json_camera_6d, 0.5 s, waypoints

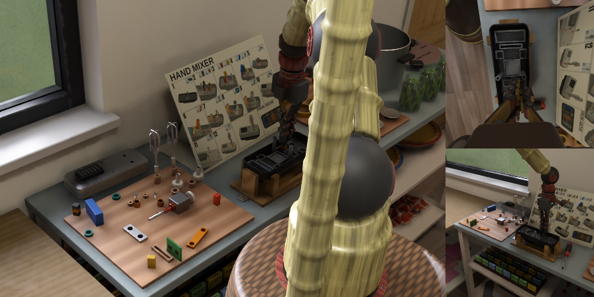R 172 -40 1736, -4 83 55, -70 -42 58, 0. Base. Camera 1038, 5 -84 -55
{"arm": {"position": [0.172, -0.040, 1.736], "rotation": [-0.710, 0.364, -0.603, -0.703, -0.418, 0.575], "gripper": 0.000}, "base": [0.000, 0.000, 0.000]}

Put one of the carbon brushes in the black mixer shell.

{"arm": {"position": [0.171, -0.026, 1.744], "rotation": [-0.709, 0.353, -0.610, -0.703, -0.417, 0.576], "gripper": 0.000}, "base": [0.000, 0.000, 0.000]}
